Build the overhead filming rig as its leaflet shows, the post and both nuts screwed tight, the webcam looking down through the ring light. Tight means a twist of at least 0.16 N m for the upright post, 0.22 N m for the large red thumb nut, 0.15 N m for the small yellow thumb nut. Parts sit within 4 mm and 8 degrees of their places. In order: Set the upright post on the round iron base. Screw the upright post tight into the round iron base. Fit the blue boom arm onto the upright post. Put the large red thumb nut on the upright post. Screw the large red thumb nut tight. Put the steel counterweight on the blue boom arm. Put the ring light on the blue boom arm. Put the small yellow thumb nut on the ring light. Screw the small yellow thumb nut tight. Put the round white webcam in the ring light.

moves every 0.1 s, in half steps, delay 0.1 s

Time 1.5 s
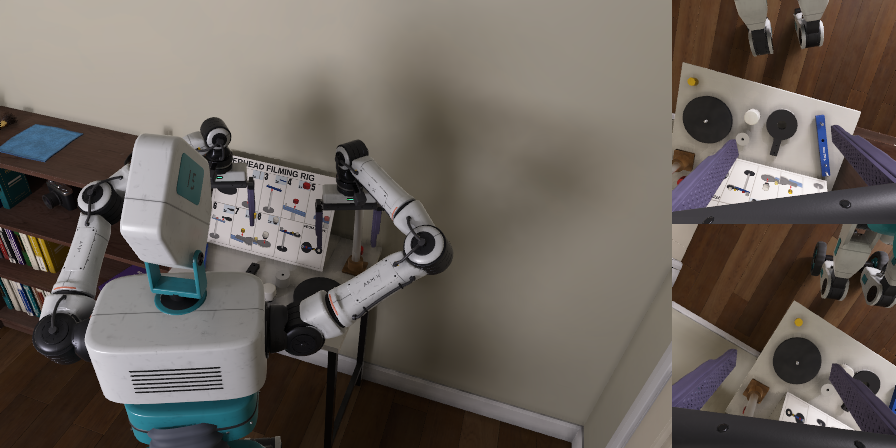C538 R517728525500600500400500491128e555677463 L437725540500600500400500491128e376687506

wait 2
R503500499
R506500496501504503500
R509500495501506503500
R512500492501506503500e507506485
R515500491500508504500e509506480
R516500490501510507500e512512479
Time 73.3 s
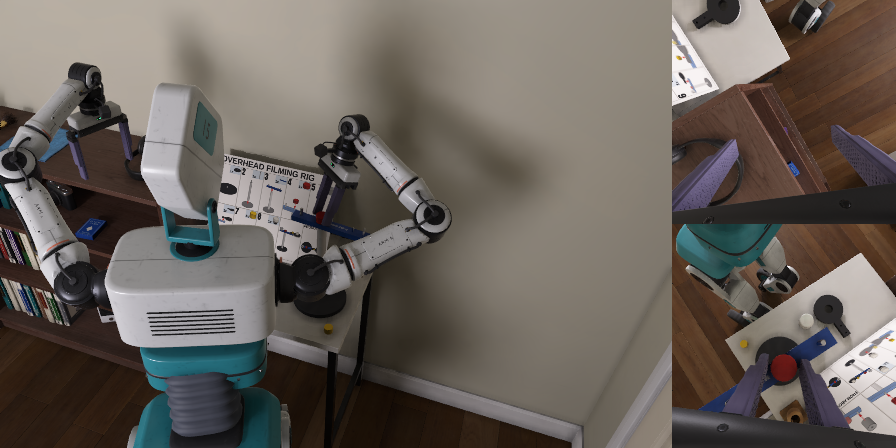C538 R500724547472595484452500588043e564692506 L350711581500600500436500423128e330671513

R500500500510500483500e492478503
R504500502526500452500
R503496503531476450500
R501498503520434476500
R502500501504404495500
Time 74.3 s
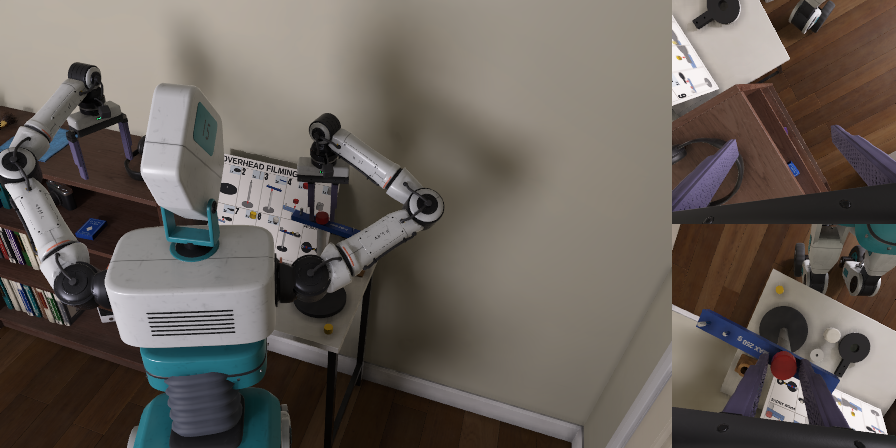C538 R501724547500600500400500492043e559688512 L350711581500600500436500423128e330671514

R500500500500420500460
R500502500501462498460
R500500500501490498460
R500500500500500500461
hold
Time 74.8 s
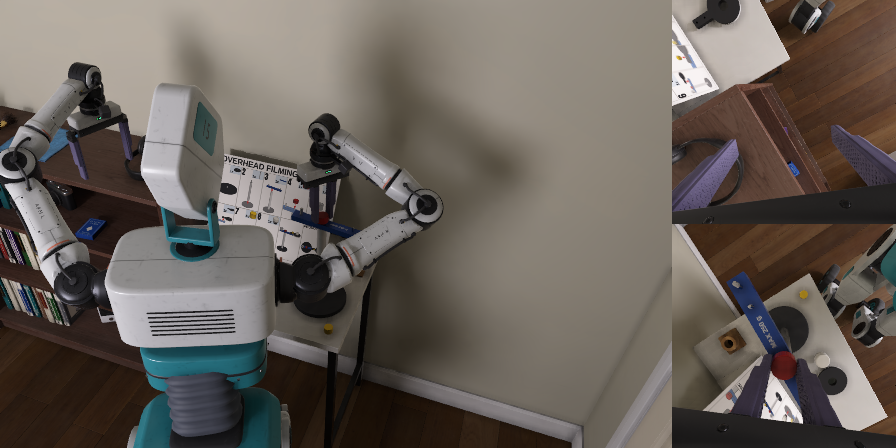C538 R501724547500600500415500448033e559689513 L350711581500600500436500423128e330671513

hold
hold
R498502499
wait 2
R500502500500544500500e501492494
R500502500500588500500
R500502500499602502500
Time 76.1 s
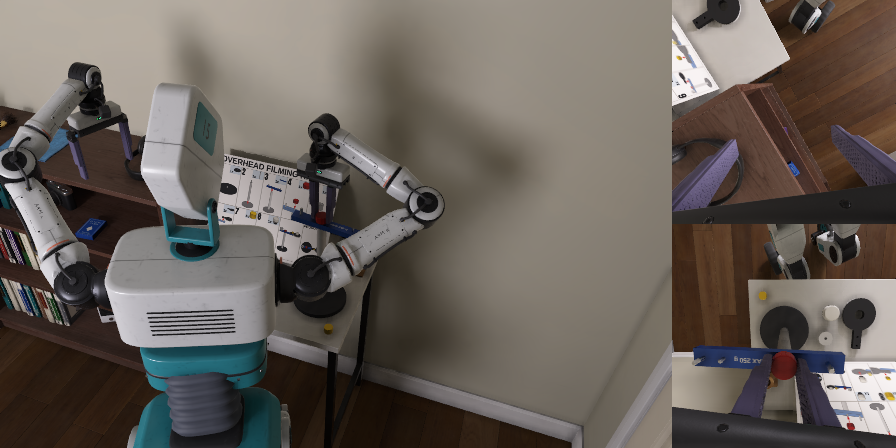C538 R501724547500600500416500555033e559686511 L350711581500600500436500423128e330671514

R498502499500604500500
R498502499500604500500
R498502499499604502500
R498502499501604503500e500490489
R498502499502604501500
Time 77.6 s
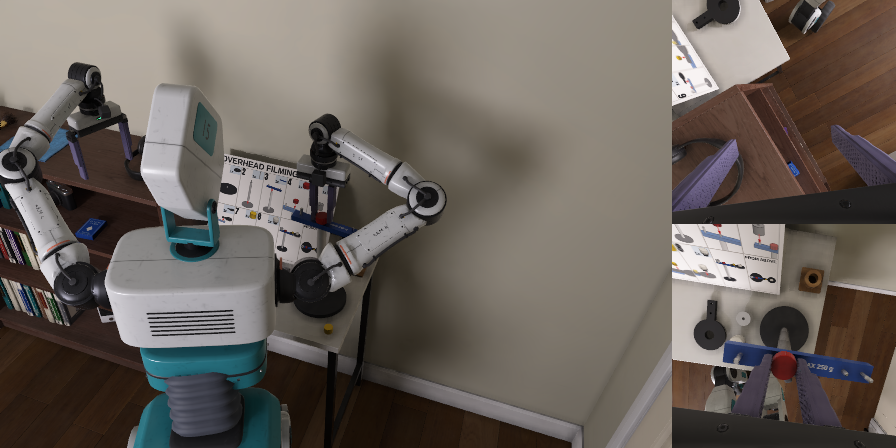C538 R501724547500600500595500468033e559678505 L350711581500600500436500423128e330671514

R500502500500604500500
R500502500500604500500
R500502500500604500500
R500502500500604500500e496484489
R500502500500596500510
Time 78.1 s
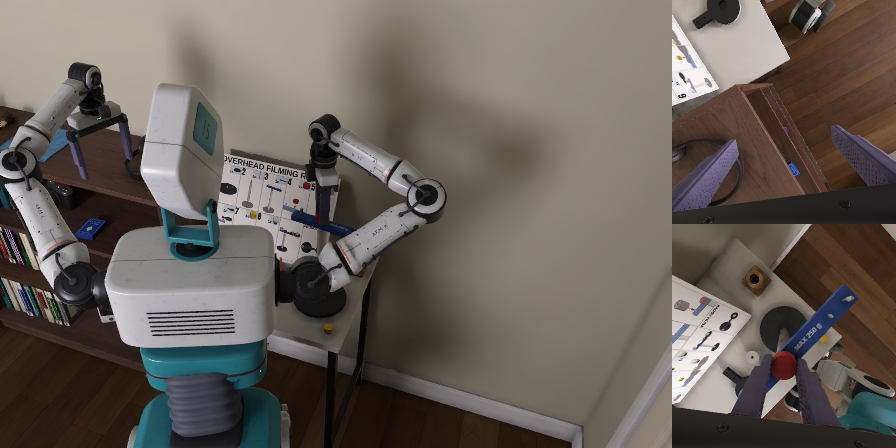C538 R501724547500600500515500401033e559675503 L350711581500600500436500423128e330671514

R500502500500560500500
hold
hold
hold
R500498500500500500500
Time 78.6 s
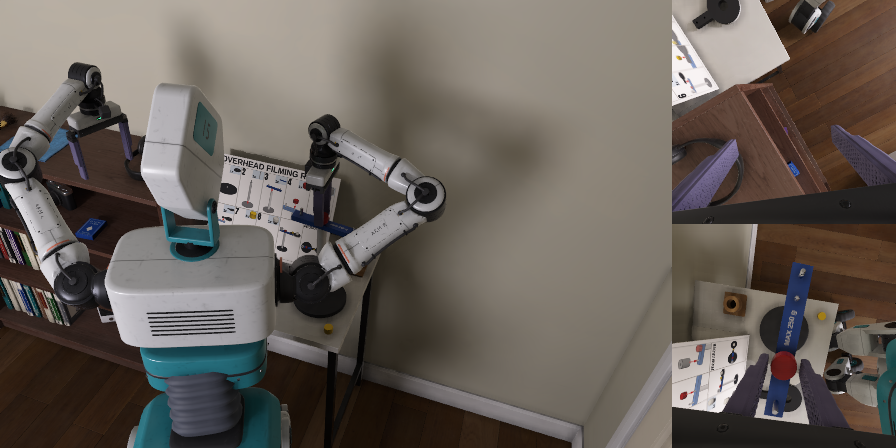C538 R501724547500600500469500405043e558673501 L350711581500600500436500423128e330671513

hold
hold
hold
R500500500500454500500
R500500500500408500500e503510508
R502502501500396500500
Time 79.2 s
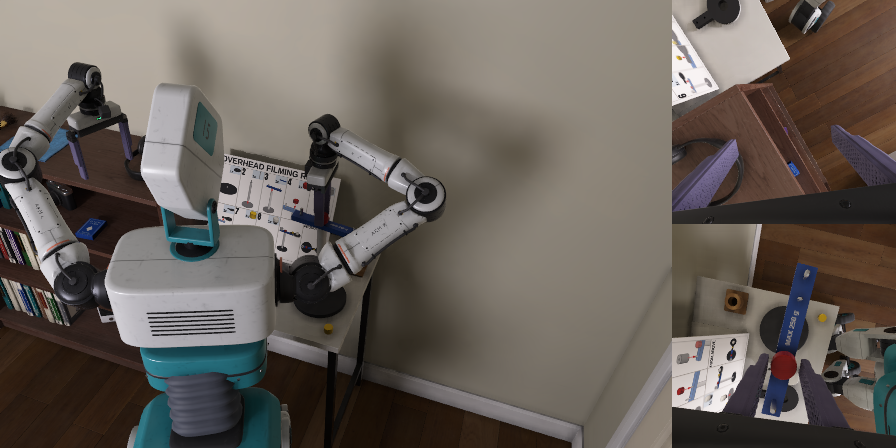C538 R500724547500600500483500401043e558674502 L350711581500600500436500423128e330671513

R500502500500394500500
R500500500500394500500e501510507
R500500500500394500500
R500500500500394500500
R500500500500394500500
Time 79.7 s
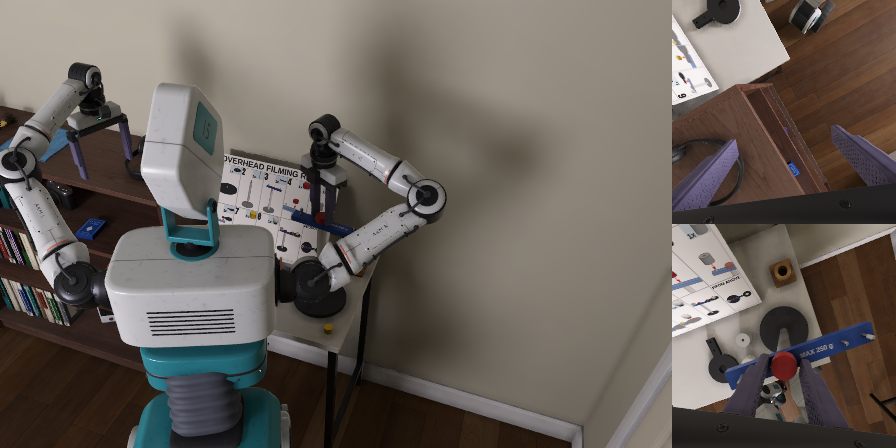C538 R501724547500600500575500433043e559677504 L350711581500600500436500423128e330671514

R500500500500394500500e502508505
R500500500500394500500
R500500500500394500500
R500502500500394500500
R500500500500394500500e501506503
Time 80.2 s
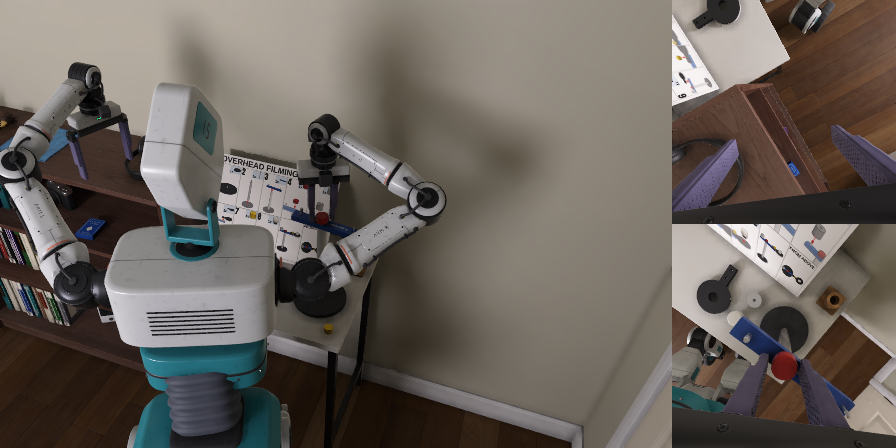C538 R501724547500600500598500519043e559680507 L350711581500600500436500423128e330671513

R500500500500394500500
R500500500500394500500
R500500500500394500500
R500500500500394500500e500508504
R500500500500394500500
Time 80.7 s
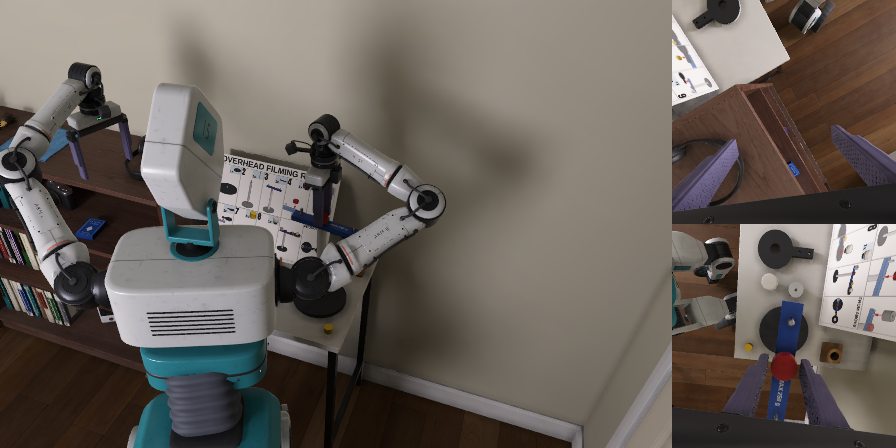C538 R501724547500600500526500597043e559683509 L350711581500600500436500423128e330671513

R500500500500394500500
R500500500500394500500e500506504
R500500500500394500500
R500500500500394500500
R500500500500394500500
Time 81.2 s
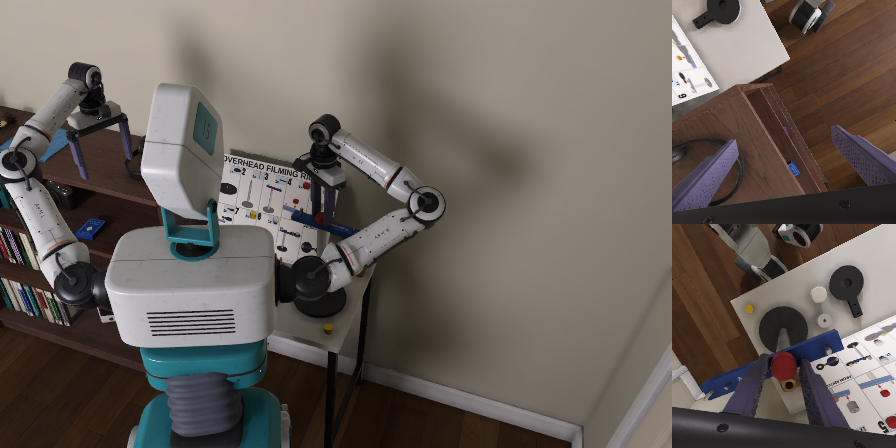C538 R501724547500600500439499579043e560685510 L350711581500600500436500423128e330671514

R502500501500394500500e498504505
R502500501501394498500
R500500500501394498500
R498502499498394499500
R500500500498402499460e498504505
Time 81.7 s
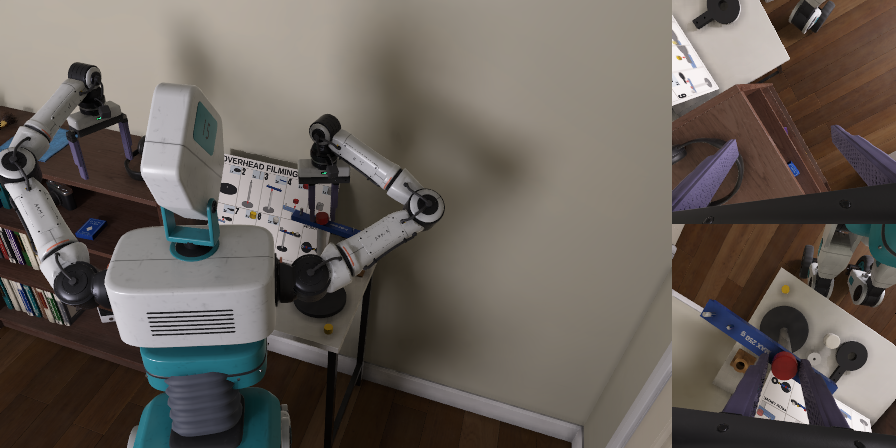C538 R501724547500600501402500480043e559688512 L350711581500600500436500423128e330671513

R500500500500440500460
R500500500502480501460
R500500500500496500465
hold
hold
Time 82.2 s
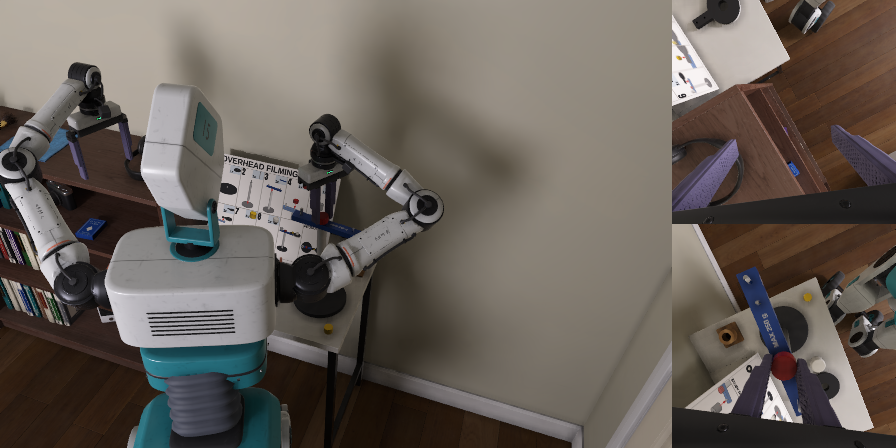C538 R501724547500600500422500437033e559689512 L350711581500600500436500423128e330671513

R500500500500546500500
R500500500500592500500
R500500500500606500500e501488492
R500500500500606500500
R500500500500606500500
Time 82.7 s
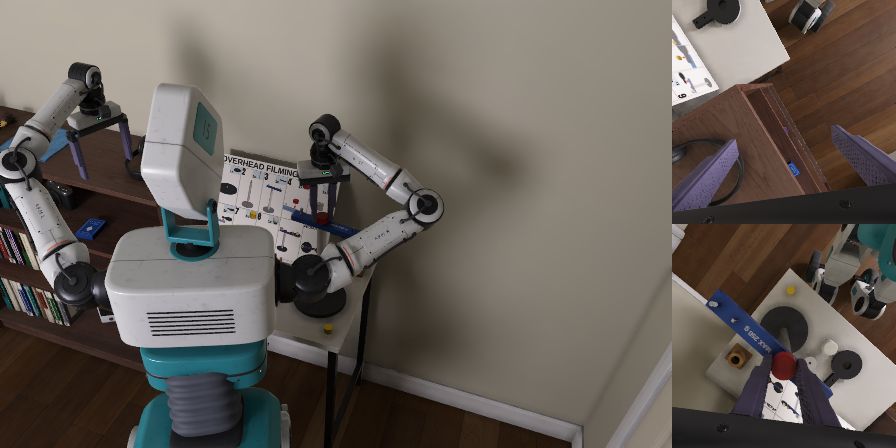C538 R501724547500600500401500487033e559688512 L350711581500600500436500423128e330671513

R500500500500606500500
R500500500500606500500e500488491
R500500500500606500500
R500500500500606500500
R500500500500606500500e501490494
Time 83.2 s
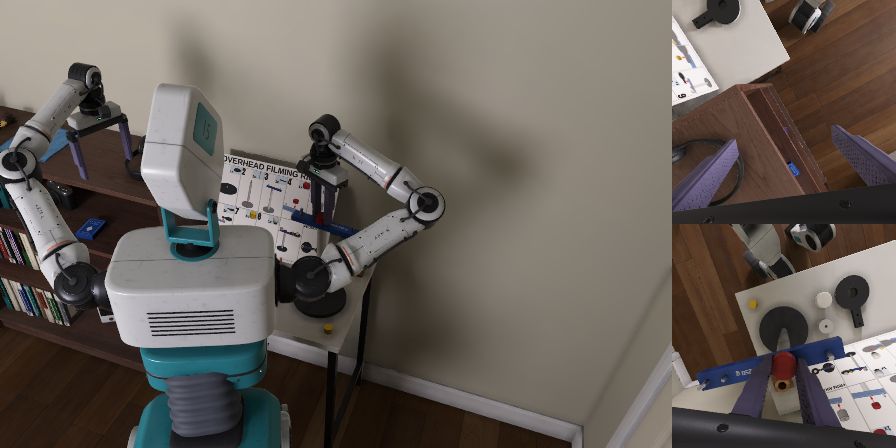C538 R501724547500600500436500577033e560685510 L350711581500600500436500423128e330671514

R500500500500606500500
R500500500500606500500
R500500500500606500500e500488491
R500500500500606500500
R500500500500608500500
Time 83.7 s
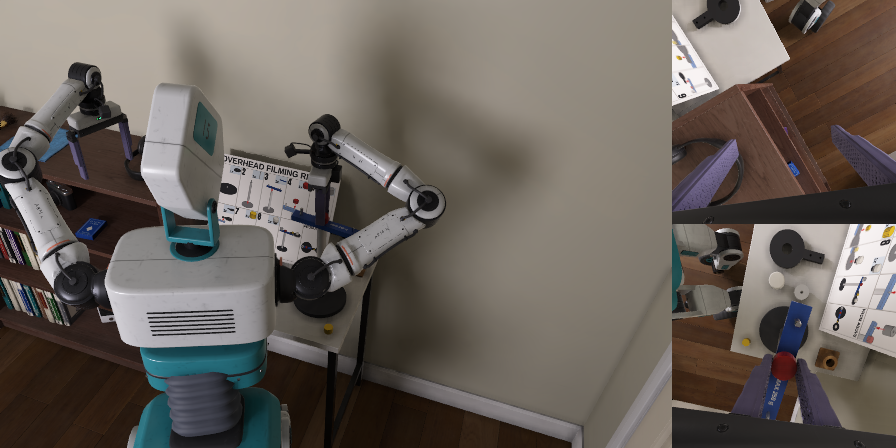C538 R501724547500600500532500595033e560683508 L350711581500600500436500423128e330671513

R500500500500608500500
R500500500500606500500e500488491
R500500500500606500500
R500500500500606500500
R500500500500606500500e500488491
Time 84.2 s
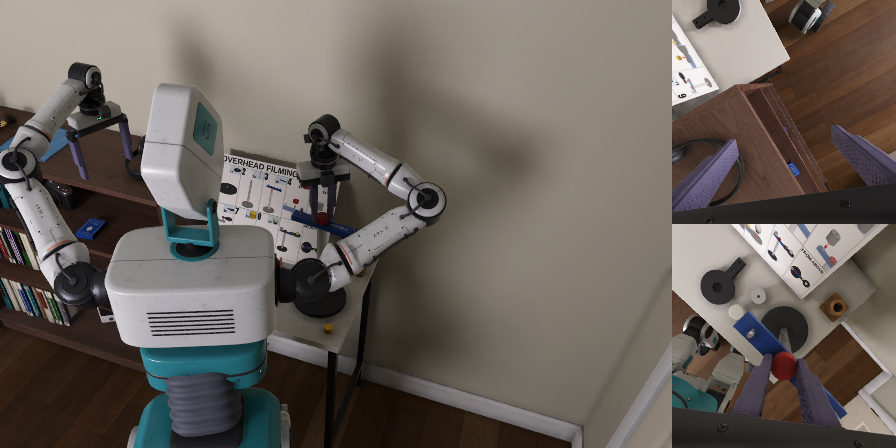C538 R501724547500600500595500532033e559680506 L350711581500600500436500423128e330671514

R500500500500606500500
R500500500500606500500
R500500500500606500500e498486490
R500500500500606500500
R500500500500606500500
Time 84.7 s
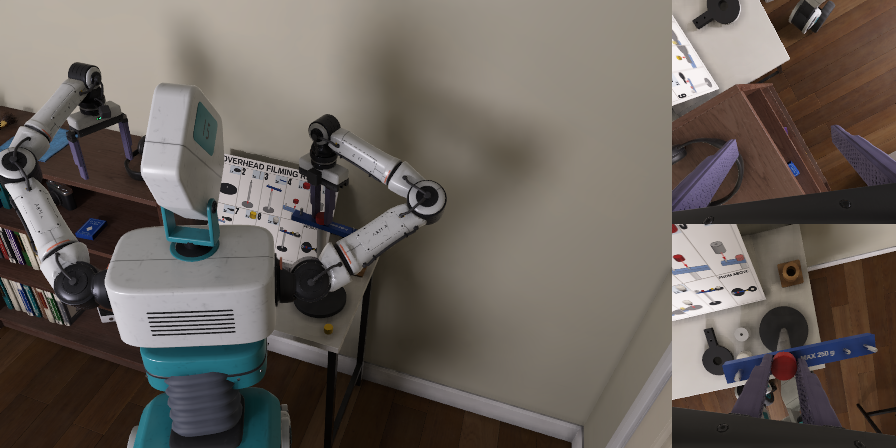C538 R501724547500600500570500429033e559677504 L350711581500600500436500423128e330671513

R500500500500606500500e498486490
R500500500500606500500
R500500500500600500511
R500500500500562500500
hold
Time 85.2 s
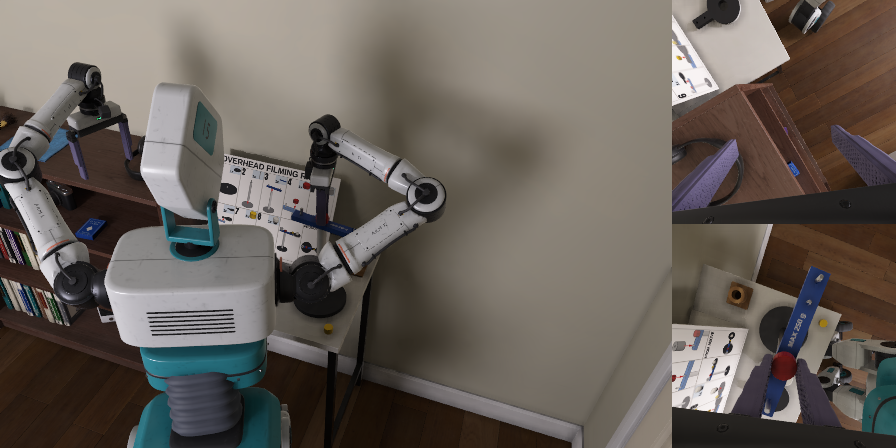C538 R501724547500600500478500402033e558674502 L350711581500600500436500423128e330671513

R500500500500502500500
hold
hold
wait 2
R500500500500456500500
R500500500500410500500e502508505
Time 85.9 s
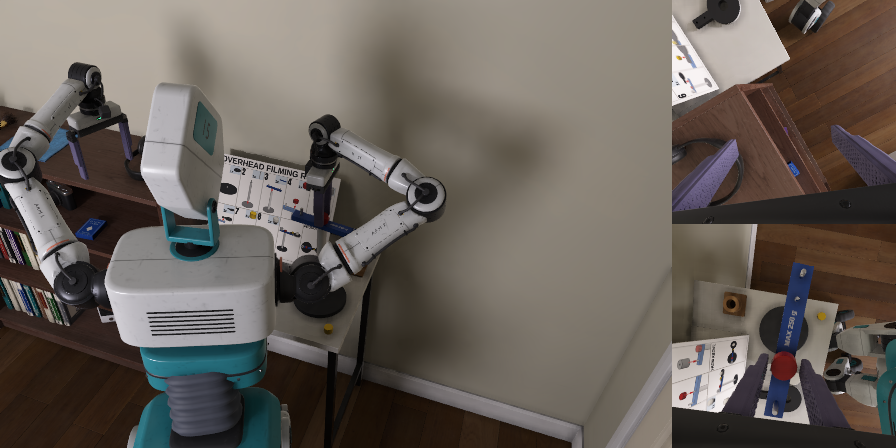C538 R501724547500600500469500405044e558674502 L350711581500600500436500423128e330671513

R500500500500394500500
R500500500500394500500
R500500500500394500500
R500500500500394500500e502508505
R500500500502394501500
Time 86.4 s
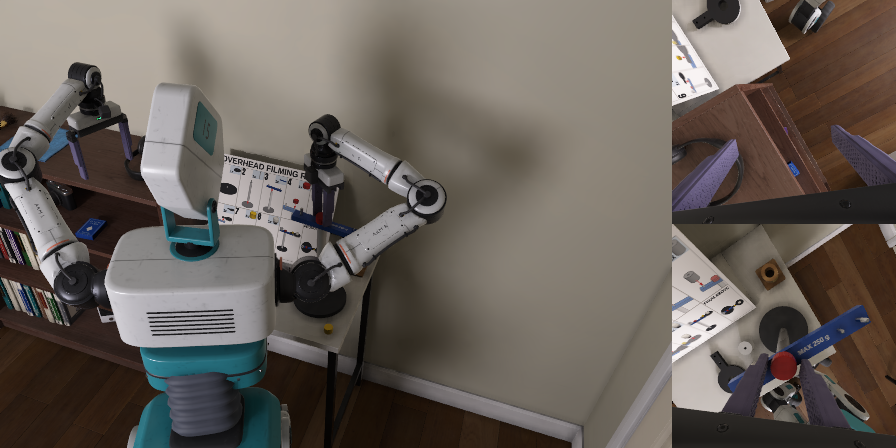C538 R501724547500600500551500414044e559677504 L350711581500600500436500423128e330671513

R500500500502394501500
R500500500500394500500
R500500500500394500500e499508506
R500500500500394500500
R500500500500394500500
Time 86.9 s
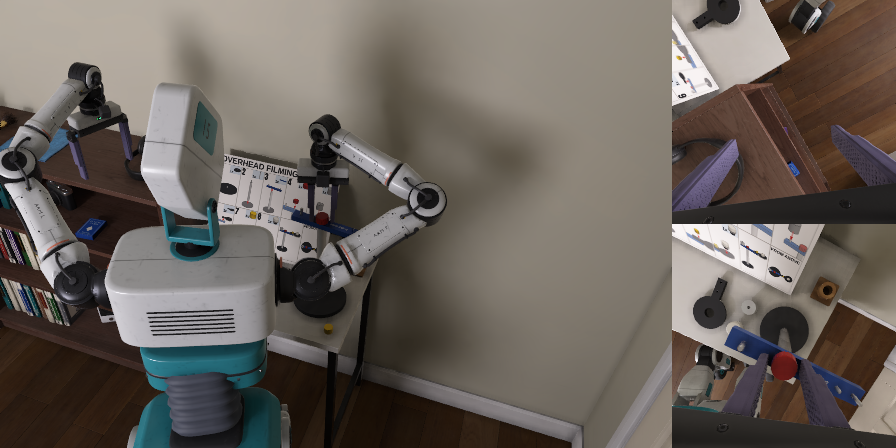C538 R501724547500600500600500508044e560680506 L350711581500600500436500423128e330671513

R500500500500394500500e499506506
R499500502500394500500
R500500500500394500500
R500500500500394500500
R500500500500394500500e500506504
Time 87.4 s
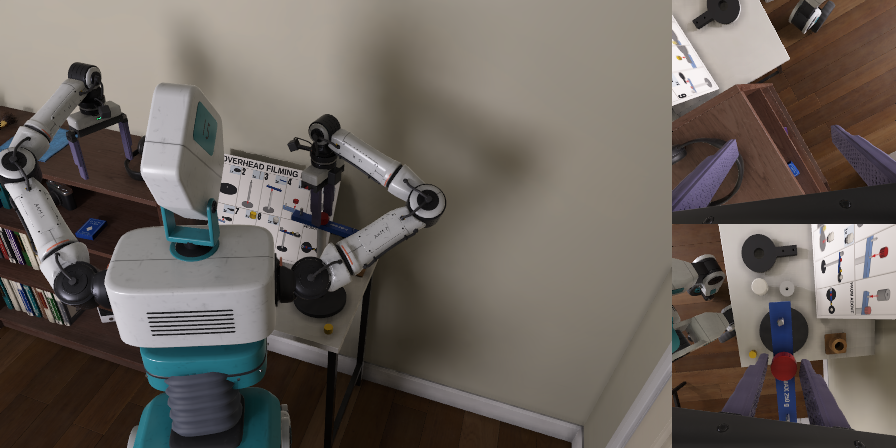C538 R501724547500600500545500589044e560683508 L350711581500600500436500423128e330671513

R500500500500394500500
R500500500500394500500
R500502500500394500500e500508504
R500500500500394500500
R500500500500394500500
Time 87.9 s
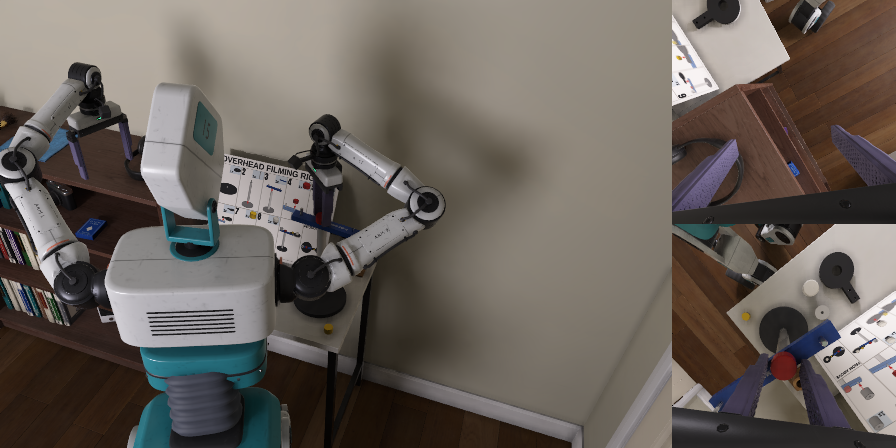C538 R501724547500600500448500585044e560685510 L350711581500600500436500423128e330671513

R500500500500394500500e497506507
R500500500500394500500
R500500500500394500500
R500500500501394498500e499506506
R500500500501394498500
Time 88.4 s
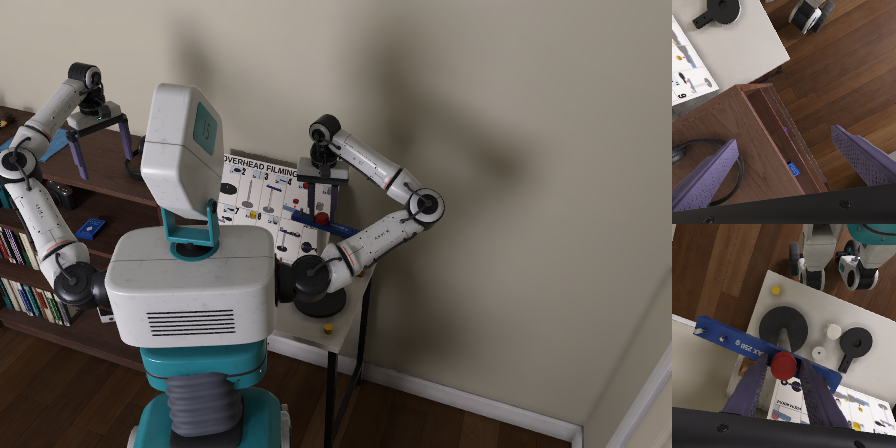C538 R501724547500600500400500500044e559688512 L350711581500600500436500423128e330671513

R500500500500402500500
R500500500500440500500
R500500500500480500500
R500500500
R500500500500500500460
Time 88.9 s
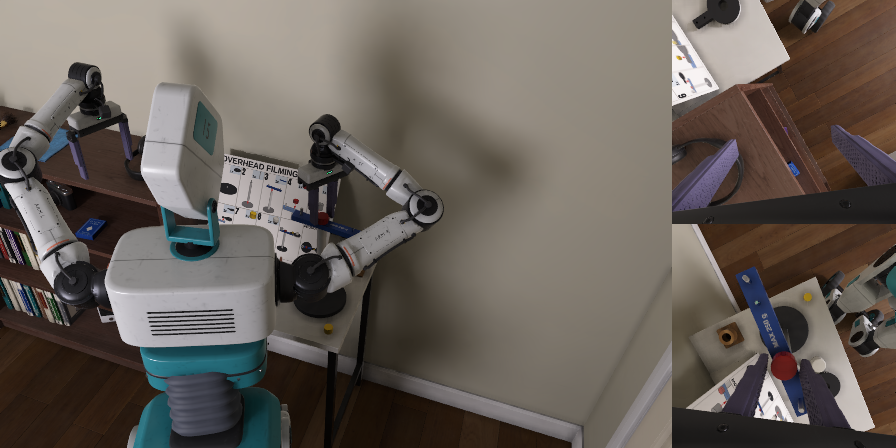C538 R501724547500600500422500438044e559689513 L350711581500600500436500423128e330671513

R500500500500500500460
R500500500500500500460
hold
hold
R500500500500500500490
R500500500500500500490
R500500500500500500490
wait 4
R500500500500546500500e501492494
